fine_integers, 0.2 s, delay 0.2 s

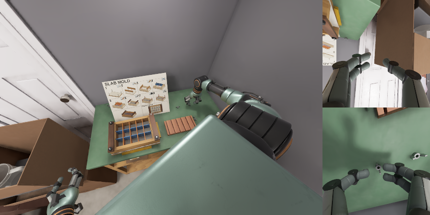R 383 -594 893, 6 1 -100, 64 77 4, 26, tips 0 -22 130, 12 20 130, -12 21 130. L 394 240 1042, 91 0 -42, -1 100 -2, 28, tips 0 23 145, 12 -22 146, -12 -22 146. Base. Camera 108 -49 1586, 46 -38 -80, -63 -77 0
38347,-59410,89267,10458,29078,394,2578,0,-2222,12956,1151,2046,13044,-1151,2084,13031,39379,24046,104204,-209,20074,-99,2785,0,2326,14508,1151,-2170,14616,-1152,-2168,14614,0,0,0

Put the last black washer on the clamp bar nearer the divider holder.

38487,-67413,89861,16753,26322,230,2580,0,-2182,12963,1151,2008,13040,-1152,2094,13023,39380,24045,104184,-209,20074,-94,2763,0,2333,14506,1151,-2179,14611,-1152,-2177,14609,-1,-4,-1
